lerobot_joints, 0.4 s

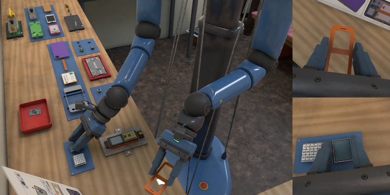R joints -14 -2 81 -44 -49 -115, 543 -219 30, 65 -37 -66, -50 -87 0, 36. L joints -16 -10 103 -15 -46 -160, 533 128 113, 76 -3 -65, -3 -100 1, 47. Torso joints 775. Base. Camera 933 339 796, -63 -42 -66, -56 83 1
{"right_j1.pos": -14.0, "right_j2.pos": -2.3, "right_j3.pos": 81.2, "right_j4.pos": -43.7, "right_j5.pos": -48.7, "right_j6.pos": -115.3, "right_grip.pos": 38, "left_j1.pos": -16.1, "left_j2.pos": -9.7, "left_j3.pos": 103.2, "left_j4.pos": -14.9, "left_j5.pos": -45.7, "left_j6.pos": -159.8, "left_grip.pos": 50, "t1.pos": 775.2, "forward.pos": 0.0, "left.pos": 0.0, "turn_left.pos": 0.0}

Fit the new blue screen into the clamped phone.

{"right_j1.pos": -14.2, "right_j2.pos": -2.9, "right_j3.pos": 83.7, "right_j4.pos": -42.7, "right_j5.pos": -50.2, "right_j6.pos": -116.8, "right_grip.pos": 34, "left_j1.pos": -16.1, "left_j2.pos": -9.7, "left_j3.pos": 103.2, "left_j4.pos": -15.0, "left_j5.pos": -45.8, "left_j6.pos": -159.8, "left_grip.pos": 40, "t1.pos": 775.2, "forward.pos": 0.0, "left.pos": -0.1, "turn_left.pos": 0.0}
